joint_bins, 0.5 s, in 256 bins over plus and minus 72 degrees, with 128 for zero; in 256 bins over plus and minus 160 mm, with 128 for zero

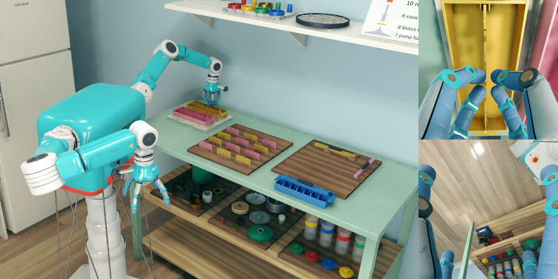R joints 86 82 -61 117 109 -98 -34, 391 -314 206, 0 0 -100, 0 100 0, 126, tips 0 -73 123, 72 0 123, 0 72 123, -72 0 123. L joints 38 117 -82 67 -48 67 -110, 190 789 77, -4 -1 -100, 47 -88 -1, 13, tips 0 13 122, 13 0 122, 0 -13 122, -13 0 122. Torso joints 398. Base. Camera 989 -1382 1006, -31 84 -44, 93 36 2

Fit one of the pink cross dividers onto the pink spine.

128 128 128 128 128 128 128 255 128 128 128 128 128 128 128 128 128 128 128 128 132 129 150 158 107 131 168 35 128 129 129 129 128 128 128 128 128 127 128 129 128 128 128 128
